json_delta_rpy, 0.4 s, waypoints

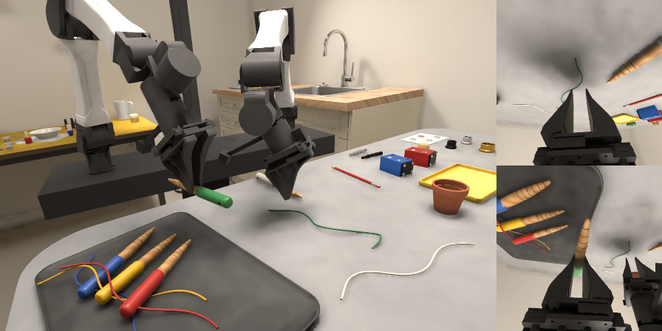R 418 -131 103, 50 21 -84, -39 92 0, 15. L 439 58 50, 30 34 -89, -74 67 0, 23. Camera 899 -231 312, -86 38 -34, 43 90 -6

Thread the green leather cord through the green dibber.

{"right": {"grip": 0.06}, "left": {"position": {"x": -0.5, "y": 12.3, "z": -34.9}, "rotation": {"roll": -0.1, "pitch": 0.0, "yaw": 5.6}, "grip": 0.30}}
